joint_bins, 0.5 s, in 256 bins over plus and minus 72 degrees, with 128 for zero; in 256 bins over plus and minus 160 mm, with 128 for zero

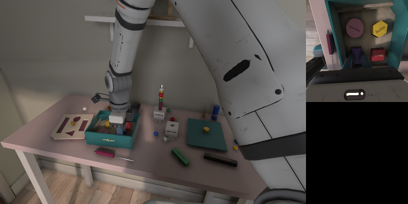R joints -38 44 109 0 28 -51, 463 313 31, 0 0 -100, 100 -3 0, 25. Torso joints 510. Base. Camera -28 170 468, 86 5 -50, 8 -100 4

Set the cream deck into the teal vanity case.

128 124 128 128 132 128 70 128 128 128 128
